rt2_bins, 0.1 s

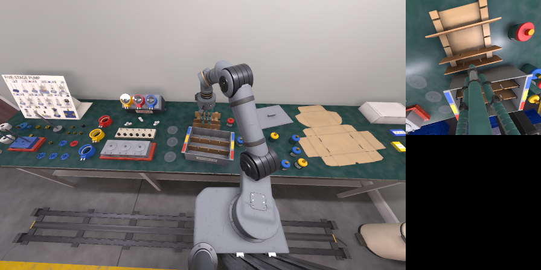R 599 147 103, -2 -1 -100, 40 -92 0, 30. Base. Head 0 54. Camera 13 169 764, 58 0 -81, 0 -100 0

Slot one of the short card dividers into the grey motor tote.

0 128 128 128 128 128 128 196 128 128 128 128 128
